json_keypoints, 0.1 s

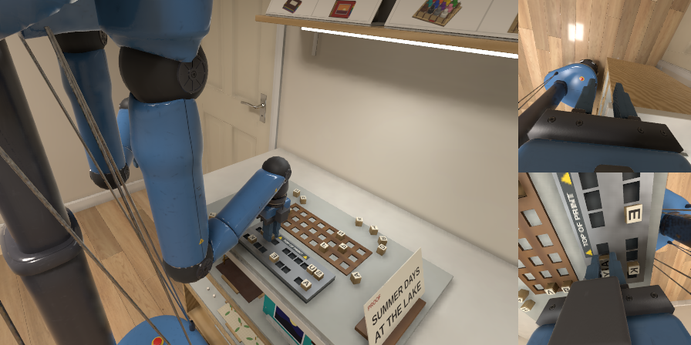R 391 -146 890, 0 0 -100, -100 0 0, 19. L 249 459 919, 0 0 -100, 100 0 0, 34. Base. Camera -104 -613 1502, 59 63 -51, 75 -66 4
{"right": {"points": [390.7, -145.6, 1009.7, 410.2, -145.5, 889.8, 371.4, -145.7, 889.7]}, "left": {"points": [248.7, 459.5, 1039.2, 275.9, 459.0, 919.3, 222.1, 458.9, 919.1]}, "base": [0.0, 0.0, 0.000]}

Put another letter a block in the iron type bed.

{"right": {"points": [390.7, -145.6, 1009.6, 416.2, -145.5, 889.6, 365.5, -145.7, 889.6]}, "left": {"points": [248.9, 459.4, 1039.2, 276.0, 459.0, 919.3, 222.2, 458.8, 919.1]}, "base": [0.1, 0.0, 0.000]}
